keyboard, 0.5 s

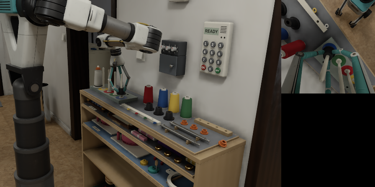R -98 396 1428, 14 99 8, -83 7 56, 29, tips 0 -21 199, 19 11 199, -18 10 199. Base. Camera 477, 1 28 96, 100 -3 0

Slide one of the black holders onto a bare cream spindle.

> f11 x15
